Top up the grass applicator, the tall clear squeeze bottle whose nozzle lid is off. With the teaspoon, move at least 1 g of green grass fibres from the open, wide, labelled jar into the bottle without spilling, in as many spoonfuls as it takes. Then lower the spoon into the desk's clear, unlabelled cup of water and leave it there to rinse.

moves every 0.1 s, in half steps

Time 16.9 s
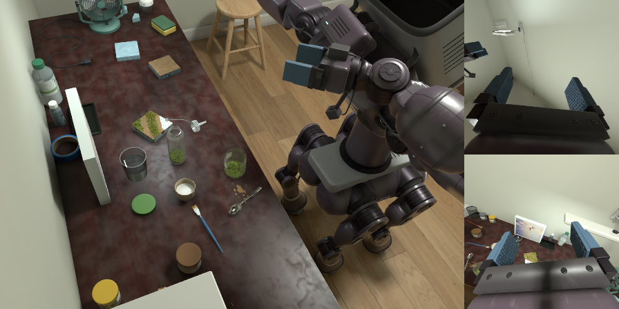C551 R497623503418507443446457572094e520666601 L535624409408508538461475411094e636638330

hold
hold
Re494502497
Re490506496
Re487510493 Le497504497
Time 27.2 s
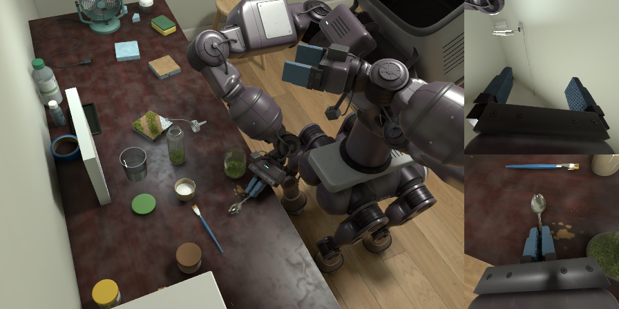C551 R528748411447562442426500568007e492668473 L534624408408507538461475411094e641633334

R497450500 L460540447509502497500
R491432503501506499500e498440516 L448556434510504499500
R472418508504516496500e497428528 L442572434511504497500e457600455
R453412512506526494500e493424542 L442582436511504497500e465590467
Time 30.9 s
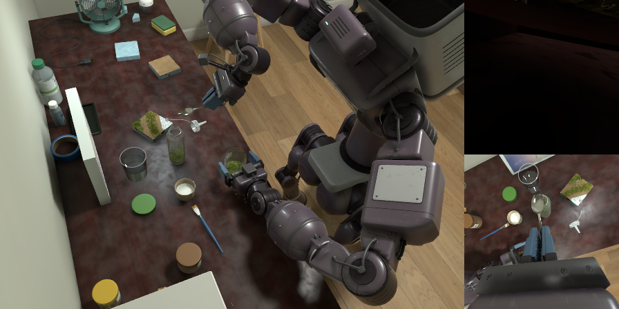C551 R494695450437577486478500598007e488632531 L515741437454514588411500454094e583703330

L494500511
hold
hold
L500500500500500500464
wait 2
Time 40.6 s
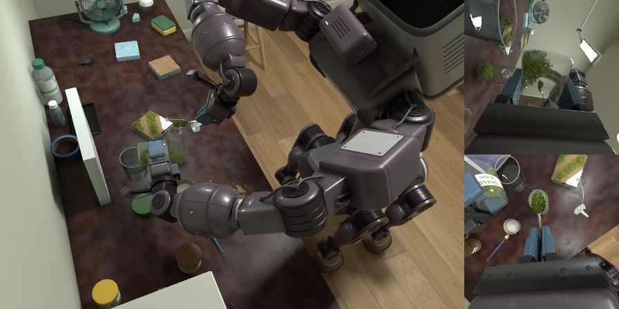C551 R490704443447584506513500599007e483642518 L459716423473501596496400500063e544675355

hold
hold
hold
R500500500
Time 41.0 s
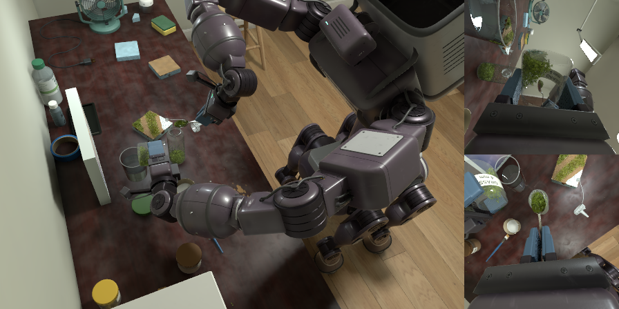C551 R490705443447584507513500599007e483642518 L458716423473501596496400500063e544675355

hold
R499500501500500497500
R497498500499500493500
R493496498498500486500
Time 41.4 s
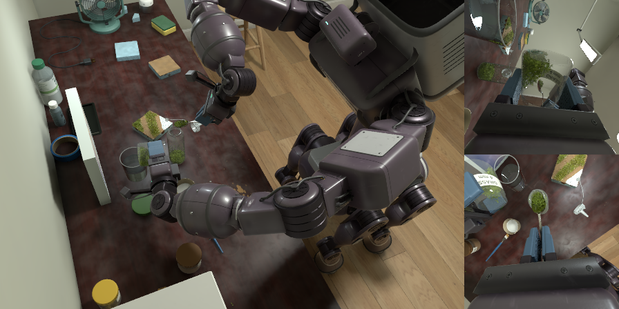C551 R490704443448585506513500599007e483642519 L459716423473501596496400500063e544675355

R487494498496500476500e499502523
R483492500495500466500e499504531
R480490500494500462500
R480488500495500460500
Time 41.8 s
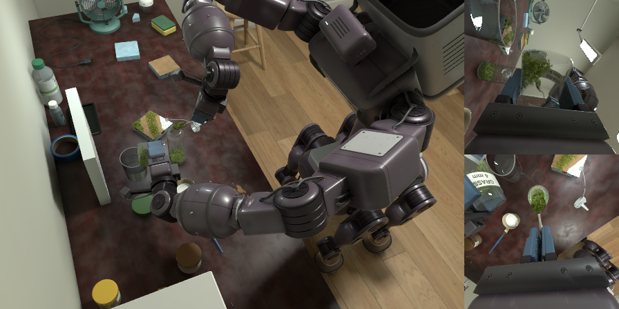C551 R487703443467594504513500599007e483643525 L459716423473501596496400500063e544674355

R479486501495500460500
R477486502495500460500
R477488505494500462500
R476488504494500462500
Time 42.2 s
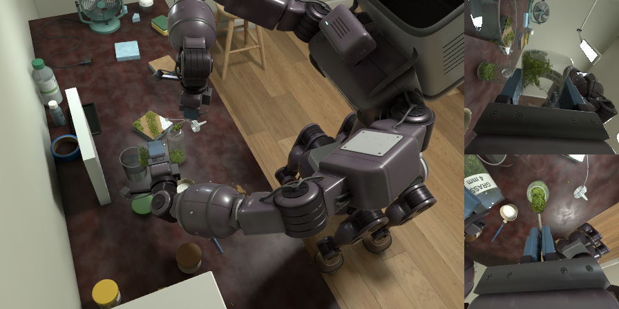C551 R482700443494600501513500599007e482647530 L459716423473501596496400500063e544675355

R476492504494500464500
R476494504495500466500e497516506
R479496504497500467500
R479494504495500469500
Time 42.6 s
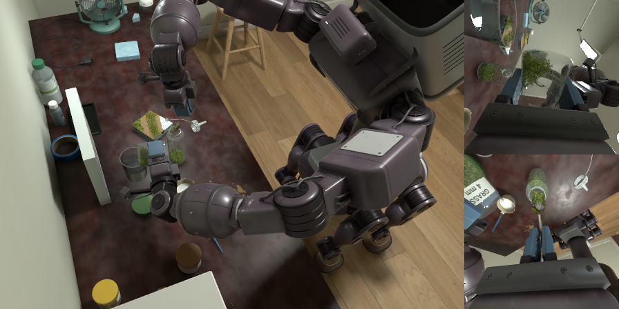C551 R477699444518598498513500599007e481651532 L458716423473501596496400500063e544674355

R480496502496500470500
R482498504496500476500
R492496500
R503496500501500501500
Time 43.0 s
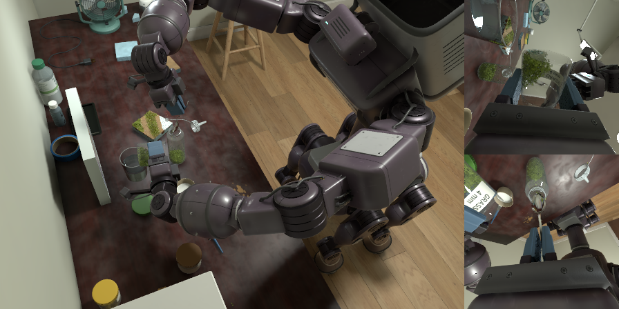C551 R474698445534594496513500599007e480655531 L458716423473501596496400500063e544675355

R516498496504500518500
R524500496505500531500
R527500496505500540500e508466503
R526496498505500540500e508464500
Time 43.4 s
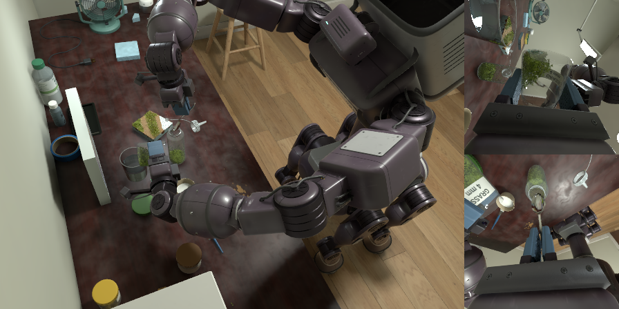C551 R478698444517599498513500599007e481651532 L458716423473501596496400500063e544675355

R526496495505500540500e509464492
R523498492503498538500
R523500484503492538500
R526504472502488537500
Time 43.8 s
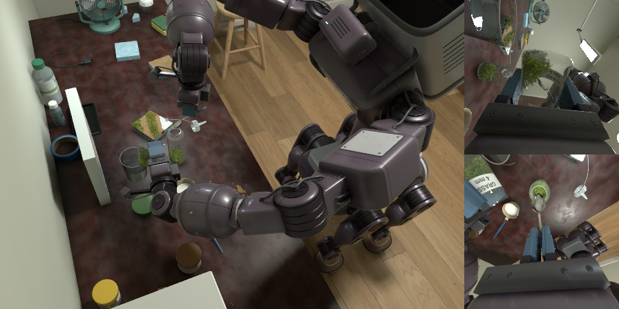C551 R483698442489599500511501599007e483645529 L459716423473501596496400500063e544675355

R528512462501482535500
R526518458499480534500
R525522457498478532500
R525526457498478532500
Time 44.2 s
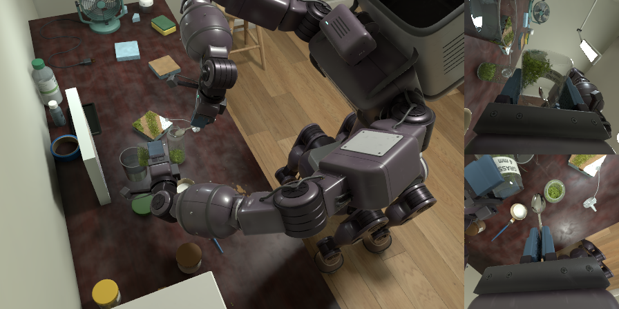C551 R488701435466594497497502600007e483643520 L458716423473501596496400500063e544675355

R524532458498478532500e506498442
R517536459499480531500
R498532466499484525500
R479526475500488517500
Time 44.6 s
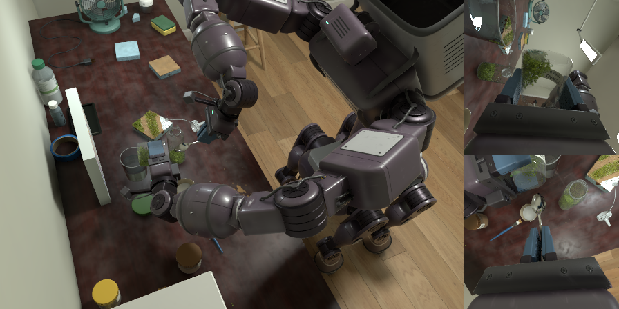C551 R491707427448585490483501599007e484644509 L459716423473501596496400500063e544674355

R471516487500494508500
R476506495
R487500498
hold
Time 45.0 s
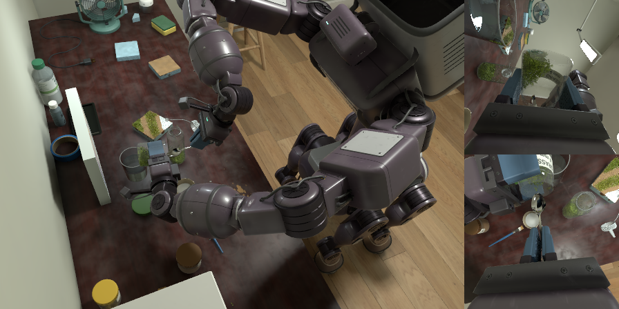C551 R487709425445583489480500598007e483645508 L459716423473501596496400500063e544674355

hold
hold
R500500500
R493502498
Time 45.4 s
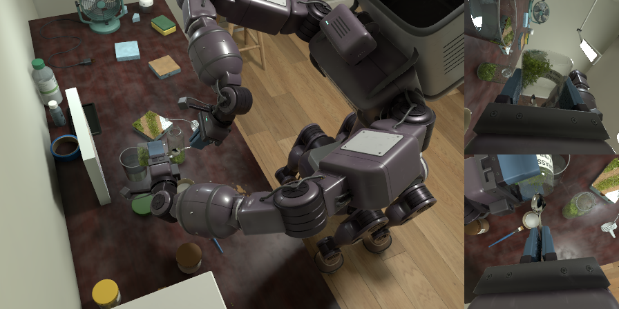C551 R487709425446583489480500598007e483646508 L459716423473501596496400500063e544675355

R486506497
R472514497500500497500
R463516496
R458514496
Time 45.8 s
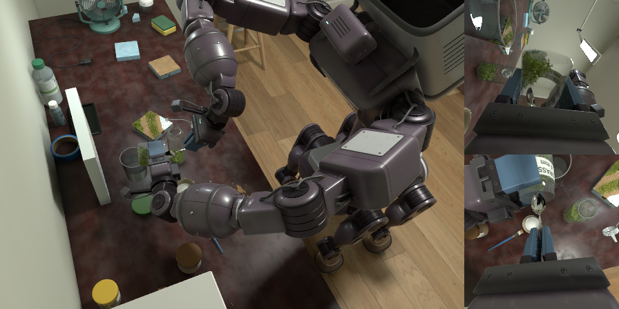C551 R482712424447584489480500598007e482648509 L459716423473501596496400500063e544675355

R461508493
R465504495
R469502496
R470502498e500498503
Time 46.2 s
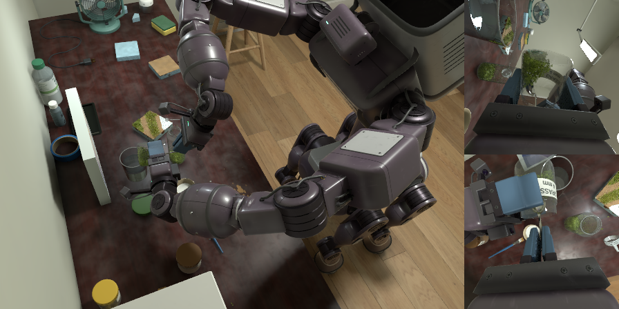C551 R474713423447584489480501598007e482649510 L459716423473501596496400500063e544674355

R473502498500500503500
R484504498497500514500
R494508500495500524500
R503510500495500532500
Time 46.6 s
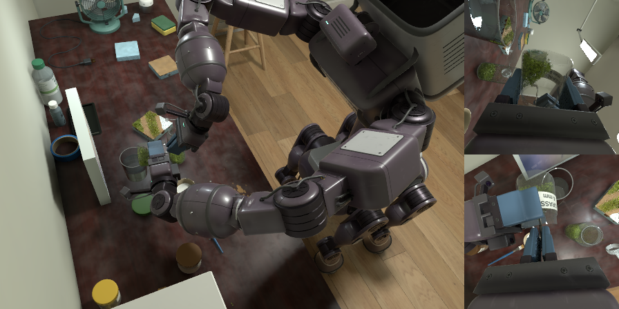C551 R471714423440579487480501598007e482649509 L459716423473501596496400500063e544674355

R503508500494500534500
R506502500494500531500
R506496500495500521500
R506488500500500500500
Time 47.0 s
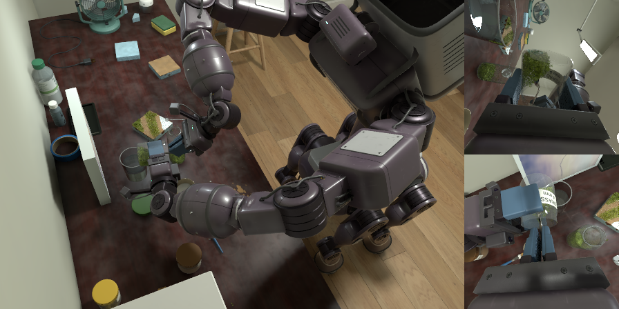C551 R472715423426565484480501598007e482650506 L458716423473501596496400500063e544675355

R506480500505500479500
R507478502506500466500
R510480502506500466500e502482517
R521492502502500487500
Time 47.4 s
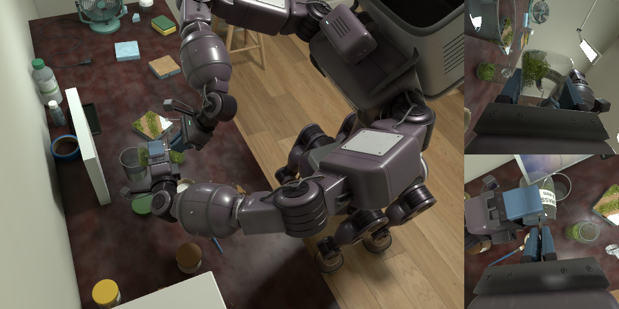C551 R473711423436576487480501598007e482648509 L459716423473501596496400500063e544674355

R534504504497500511500
R544518505497500528500
R544518505495500532500 L500500500
R548512504495500527500
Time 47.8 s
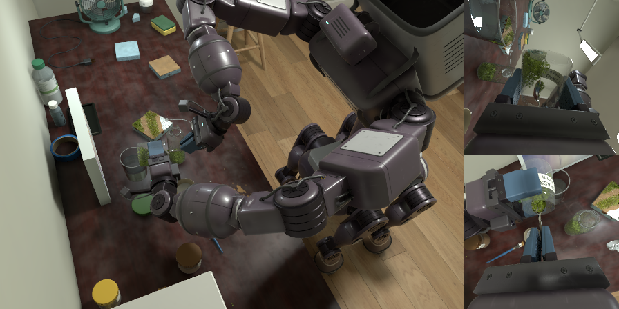C551 R481713424428568485480500598007e483648505 L458716423473501596496400500063e544675355

R554504507495500518500
R555498511497502511500
R553492518500506506500
R535478536501518501500e507482493
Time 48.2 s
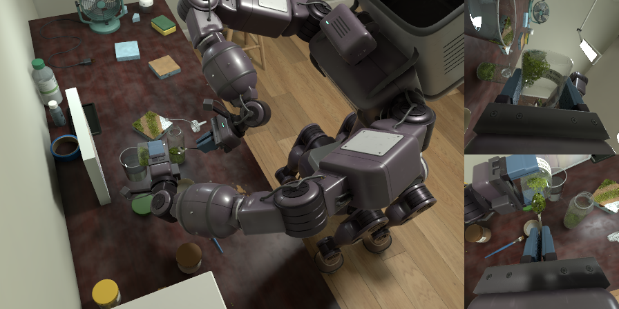C551 R491713426422561485481501598007e484648500 L459716423473501596496400500063e544674355

R514466556502530496500e504474516
R498476565500538494500
R493498565502538493500e498488524
R490508551500530483500e501480527
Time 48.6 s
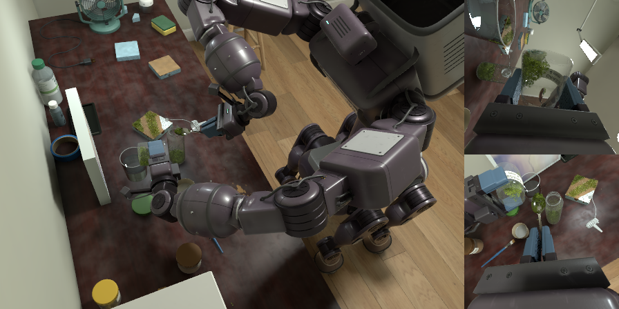C551 R493709438423563503504501600007e484645503 L459716423473501596496400500063e544674355

R489498532498520472500e499476542
R491488517495510463500
R490486507495502463500
R493488501496500470500
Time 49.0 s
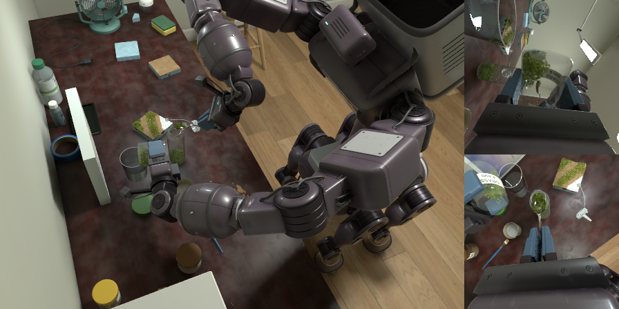C551 R491708443439579508513500599007e484642513 L459716423473501596496400500063e544675355

R494490500496500479500
hold
R497498500499500496500 L500500500
hold
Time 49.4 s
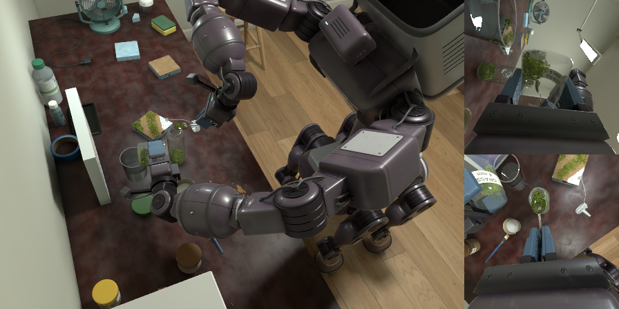C551 R490707443447585507513500599007e483642517 L459716423473501596496400500063e544675355

hold
hold
hold
R497496500500500494500
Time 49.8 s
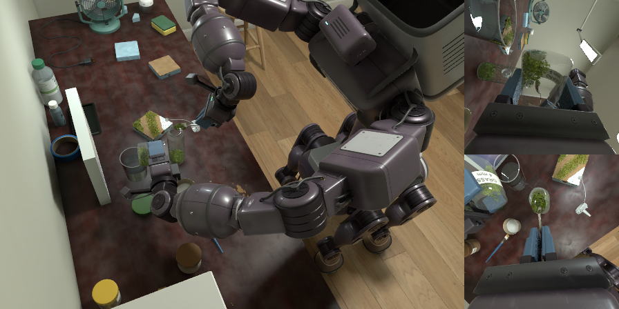C551 R490706442447585507513500599007e483642517 L459716423473501596496400500063e544675355

R494494500499500487500
R489488503496500476500
R484484504495498466500
R480482502494498462500
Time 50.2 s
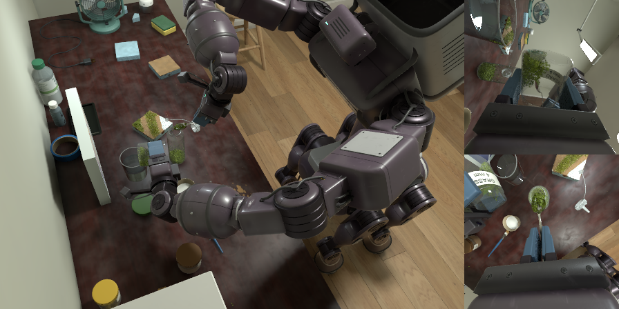C551 R488705443457590506513500599007e483643522 L459716423473501596496400500063e544675355

R480484502495500460500
R480484502495500460500e499508531
R477484502495500460500
R476484504494500462500
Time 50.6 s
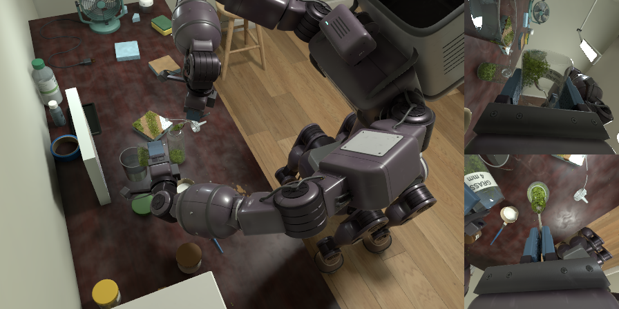C551 R484701443487599502513500599007e483645529 L459716423473501596496400500063e544674355

R476490504494500462500
R476494504494500464500
R476492504495500466500
R479492504495500466500
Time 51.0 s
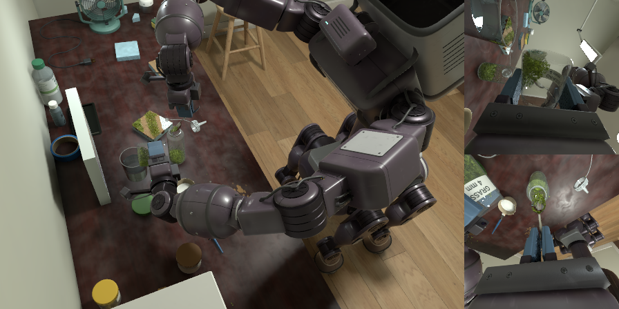C551 R479699444512599498513500599007e481650531 L459716423473501596496400500063e544675355

R479494504497500467500
R480498502496500470500e496516496
R482496501496500476500
R490494501498500486500
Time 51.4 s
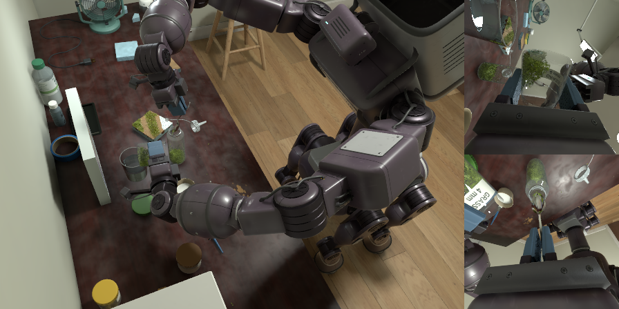C551 R475698444531595496513500599007e481653531 L459716423473501596496400500063e544675355

R501496501500500500500
R516500499502500517500
R524500496505500531500
R527498496506500538500
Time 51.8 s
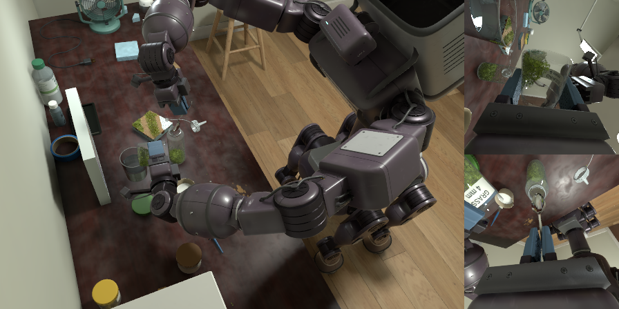C551 R476698444528596497513500599007e481652531 L459716423473501596496400500063e544675355

R526498495505500540500
R523498495505500540500e509466495
R523498492505498540500e509464486
R524498485503494538500
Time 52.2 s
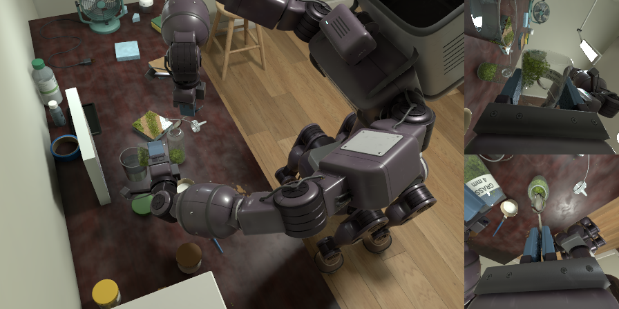C551 R481697443497600500512500599007e483645530 L459716423473501596496400500063e544675355

R527506474502488537500
R526512464499482534500
R526518458499480534500
R525520457498478532500
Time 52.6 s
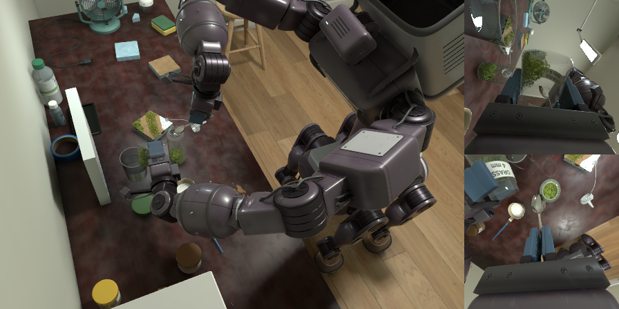C551 R487699437473596498501502600007e483642522 L459716423473501596496400500063e544675355

R525526457499478534500
R524532458499478534500
R518538461499480531500e504502444
R499534467499482525500
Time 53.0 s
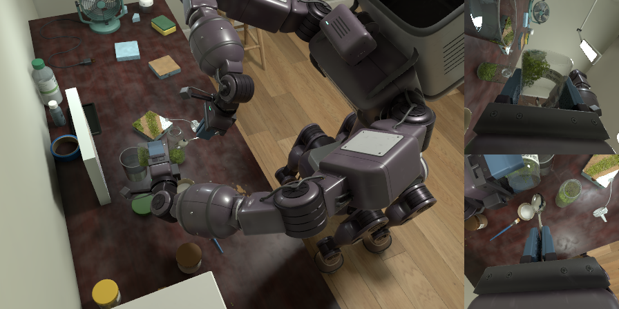C551 R492706428452588492486501599007e484643511 L459716423473501596496400500063e544675355

R479526475498488518500
R471514484498494510500
R476506492
R486502497
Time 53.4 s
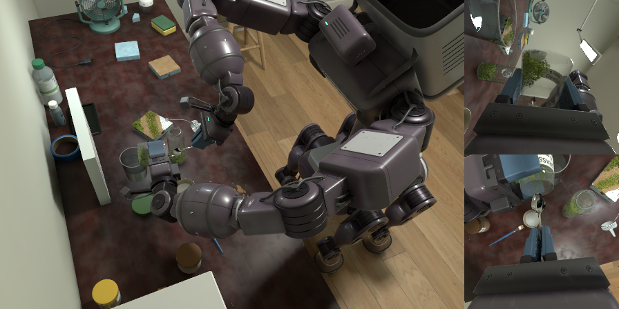C551 R487709425446583488480500598007e483645508 L459716423473501596496400500063e544675355

hold
hold
hold
R493504501
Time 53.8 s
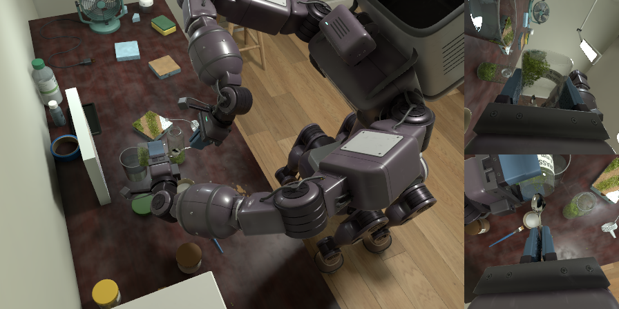C551 R486709424446583488480500598007e483645508 L459716423473501596496400500063e544675355

R484508498
R470514498500500497500
R463514496502500496500
R458512496500500497500
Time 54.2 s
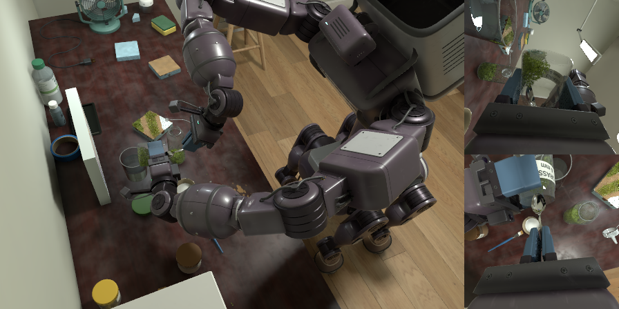C551 R480712424447584489480500598007e483647509 L459716423473501596496400500063e544675355

R460508496
R465506495
R469502496
R472502497
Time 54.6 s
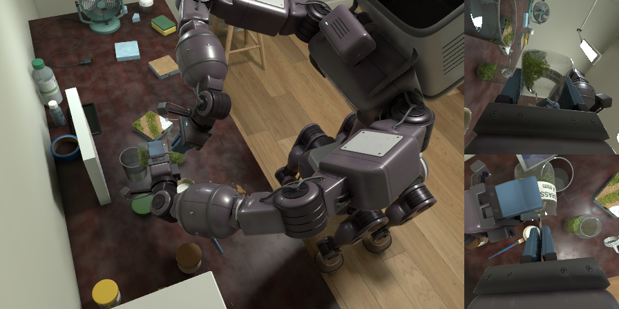C551 R474713423447584489480501598007e482649510 L459716423473501596496400500063e544675355

R473502498e501498501
R484506498497500511500
R493506498495500524500
R503510500494500534500
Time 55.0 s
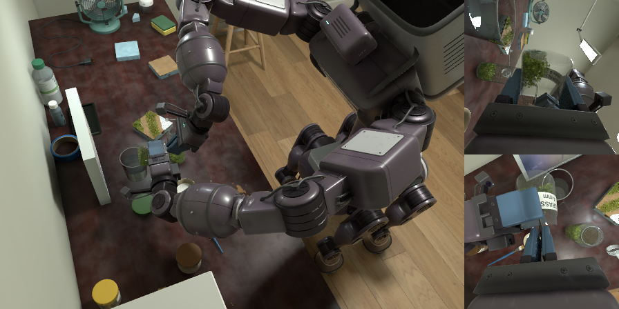C551 R471714423439578487480501598007e482649510 L459716423473501596496400500063e544674355

R501508501495500535500
R504504502495500532500
R506496500495500524500
R507488502500500500500
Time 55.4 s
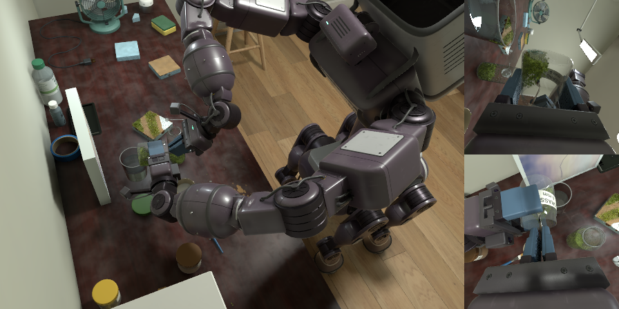C551 R472714423425564484479500598007e482650507 L459716423473501596496400500063e544674355

R506482500503500477500
R506476500506500466500
R511480500506500466500
R521490502502500487500e503486503
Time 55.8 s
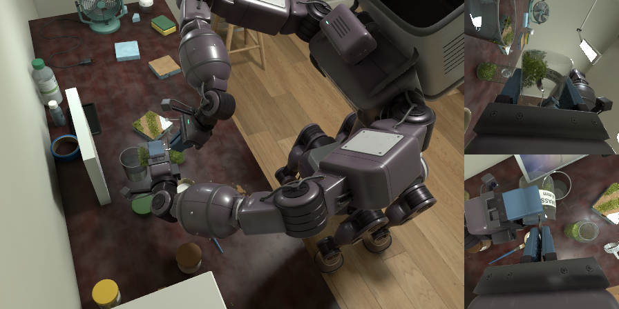C551 R473710423440579487480501598007e482647510 L459716423473501596496400500063e544674355

R532504505498500510500e505490487
R541516505497500528500
R544516505495500532500
R549514505494500528500
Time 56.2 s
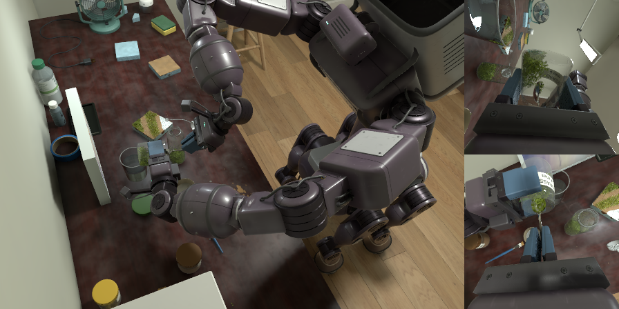C551 R481713424427567485480500598007e483647505 L459716423473501596496400500063e544674355

R554508507495500518500
R556500510498502510500
R553490515500506506500
R536476535500518503500
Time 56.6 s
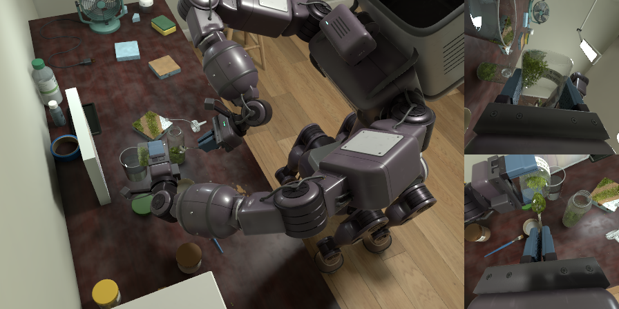C551 R492712427422561486482501598007e484647500 L459716423473501596496400500063e544674355

R516466554500530497500e505478511 L500500500
R500478566500538494500e499482525
R493496565502538493500e499480525
R492506549502530482500e501476530
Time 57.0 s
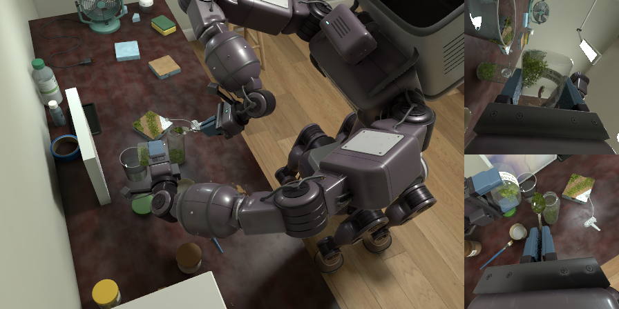C551 R492709439424564505506500600007e485644503 L459716423473501596496400500063e544674355

R491498531498520472500e499478542
R491488517497510465500
R491486508495502463500
R491488503495500469500
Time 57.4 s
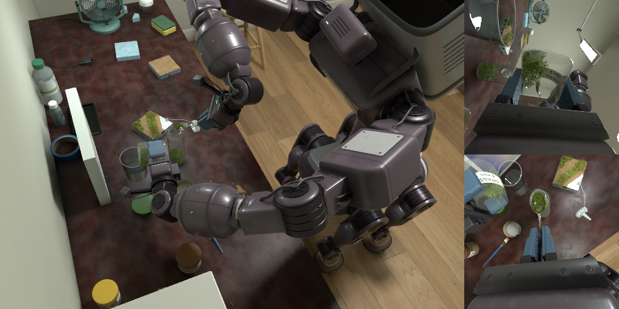C551 R490707442442581507513500599007e484641513 L459716423473501596496400500063e544674355

R494492500496500479500
R497496500499500490500
hold
hold
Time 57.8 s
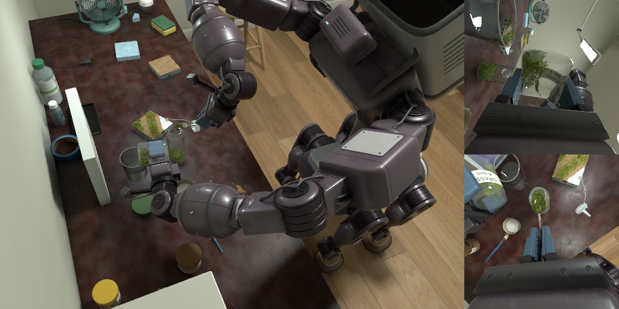C551 R490707442447585507513500599007e484641517 L459716423473501596496400500063e544674355

R500500500500500500500
hold
hold
R497496500499500493500
